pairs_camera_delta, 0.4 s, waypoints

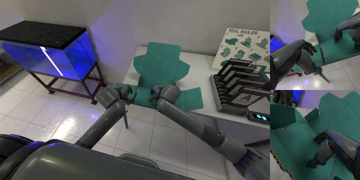R 132 51 683, 0 60 80, -13 -79 59, 81, tips 15 -4 123, 28 94 125, 6 94 124, -17 95 121. L -37 46 629, 25 54 80, -9 84 -53, 59, tips 17 -10 124, 27 -86 125, 6 -84 125, -16 -84 121. Base. Camera 1369, 0 -61 -79

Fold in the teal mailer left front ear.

R: position x=+2 y=+11 z=+11 rotation rx=+0.2 ry=+0.0 rz=+0.0 grip=-2 thumb thumb_x=+2 thumb_y=+3 thumb_z=+0 index index_x=+0 index_y=+0 index_z=+0 middle middle_x=+0 middle_y=+0 middle_z=+1 ring ring_x=+0 ring_y=+0 ring_z=+0 | L: position x=-2 y=+0 z=+2 rotation rx=-0.5 ry=+0.3 rz=-0.5 grip=-1 thumb thumb_x=+0 thumb_y=+0 thumb_z=+0 index index_x=+0 index_y=+2 index_z=+0 middle middle_x=+0 middle_y=+0 middle_z=+0 ring ring_x=+0 ring_y=+0 ring_z=+0 | base forward=+0 left=+0 turn_left=+0.0
